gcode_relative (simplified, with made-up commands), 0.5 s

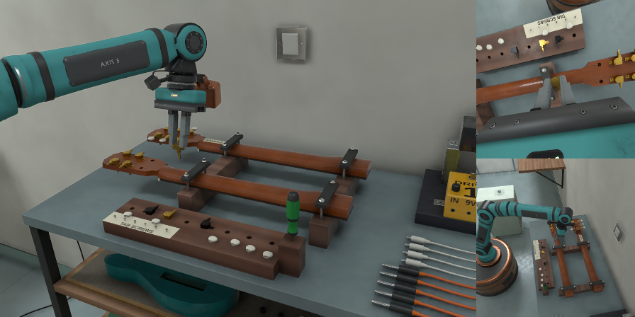R 726 -336 169, -28 1 -96, 5 100 -1, 17. Base. Camera -72 -845 555, 83 37 -42, 39 -92 -4

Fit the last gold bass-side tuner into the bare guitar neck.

G91 G1 X37.2 Y87.4 Z-18.7 A0.0 B0.0 C0.0 S0.0
